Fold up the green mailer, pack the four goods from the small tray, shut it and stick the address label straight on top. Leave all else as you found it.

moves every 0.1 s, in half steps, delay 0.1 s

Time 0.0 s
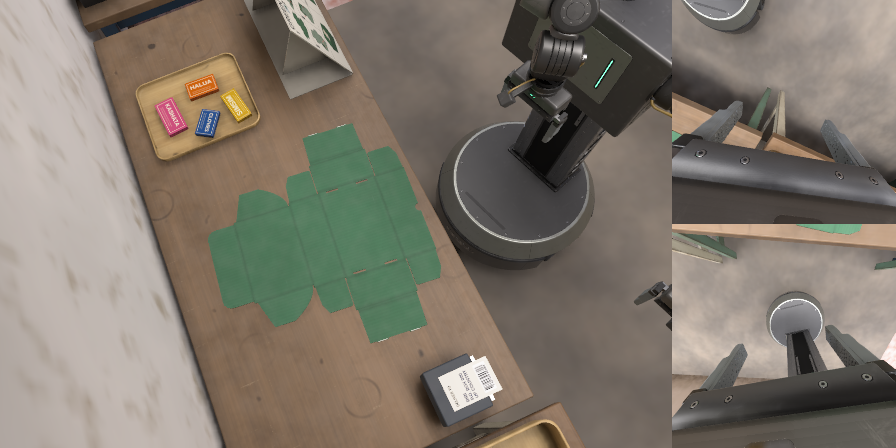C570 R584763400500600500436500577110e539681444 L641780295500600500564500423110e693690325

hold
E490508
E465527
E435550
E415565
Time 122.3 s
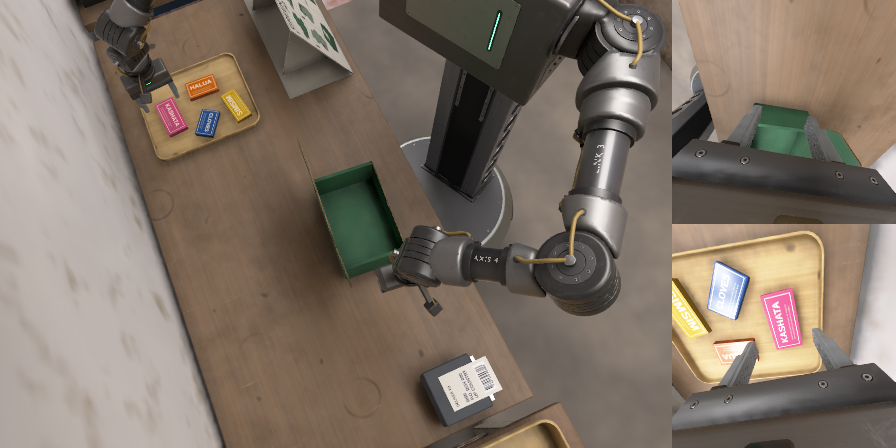C570 R366815453500600500412500452076e409708479 L515797324487599510405491469061e573696299

hold
hold
hold
R502532499
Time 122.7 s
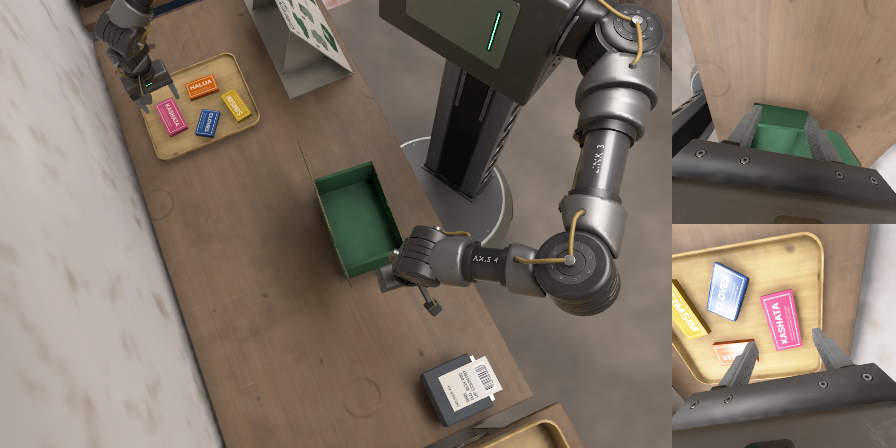C570 R366815453500600500412500452076e409708478 L515797324487599510405491469061e573696299

R502564499
R504578499
R502564499
R502550499
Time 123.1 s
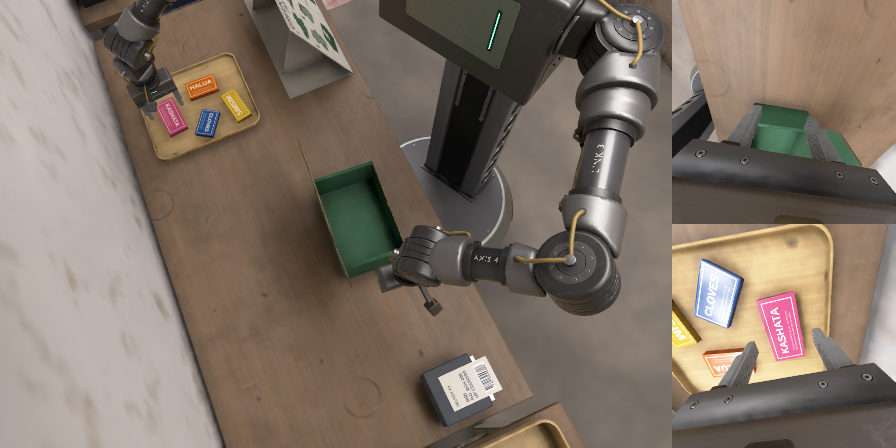C570 R366825453500600500412500452076e411716474 L515797324487599510405491469061e573696299

R502538499
R502524499
R500508500
R500500500500502500500
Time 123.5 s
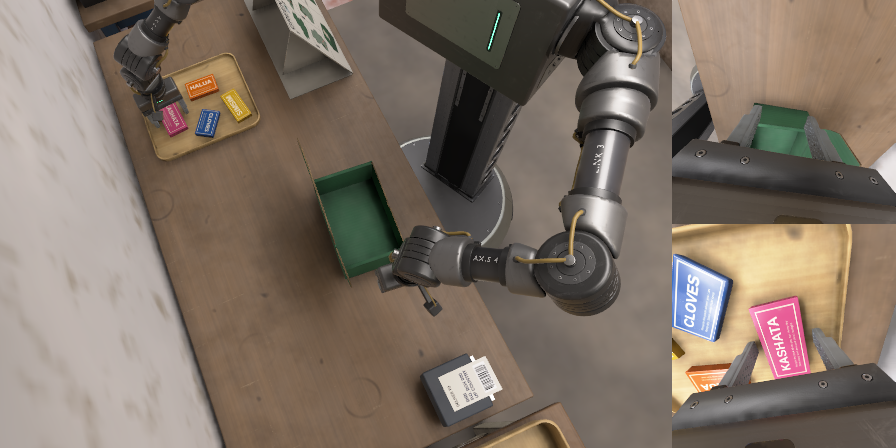C570 R366833453500600500412500452076e413724469 L515797324487599510405491469061e573696299

R500500500500502500474
R500500500
hold
hold
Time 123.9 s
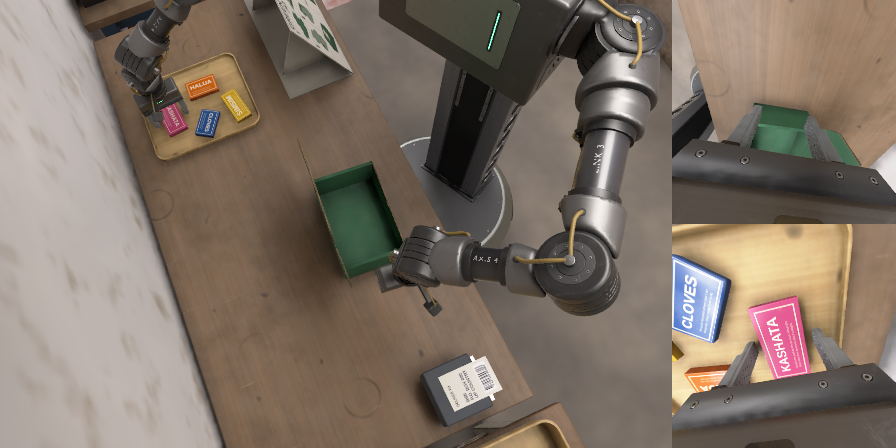C570 R366834453500600500412500453075e413724469 L515797324487599510405491469061e573696299

hold
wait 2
R500500500500500500494
R500494500
R500466500
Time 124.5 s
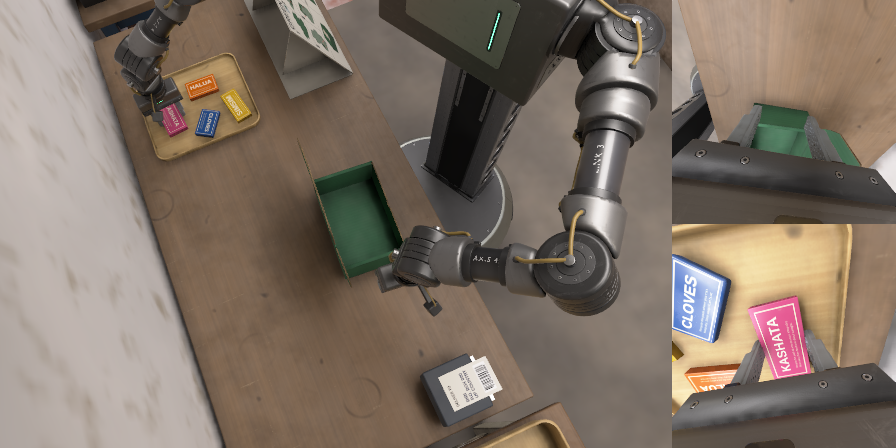C570 R366834453500600500412500453054e413724469 L515797324487599510405491469061e573696299

R500438500e479436534
R501448502
R504476502
hold
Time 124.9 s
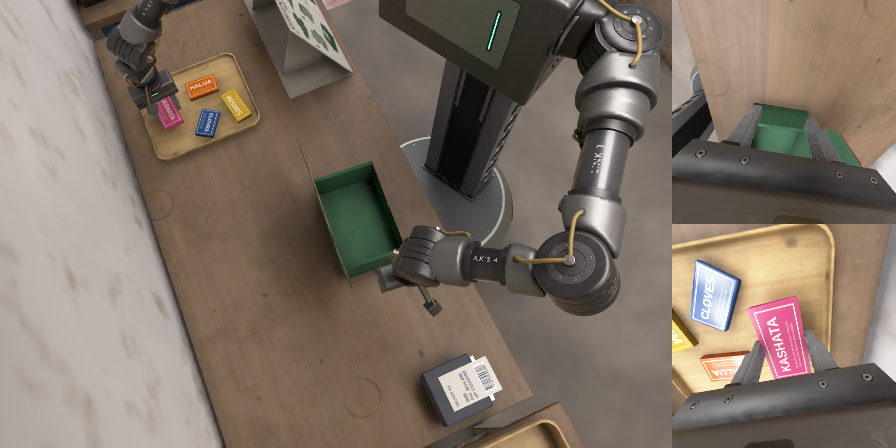C570 R366825453500600500412500453054e411715474 L515797324487599510405491469061e573696299

hold
R497500500
hold
hold
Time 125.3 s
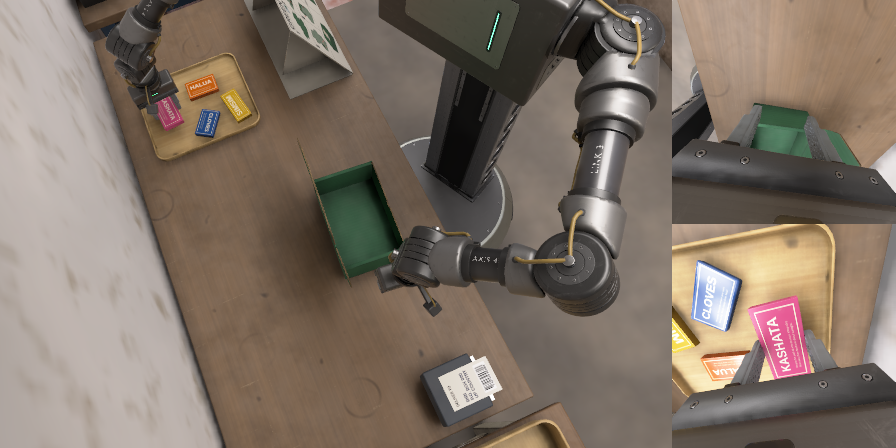C570 R366825453500600500412500453054e410715474 L515797324487599510405491469061e573696299

R529472491
R558448479500502500500
R583440471498504501500
R596450468499506498500
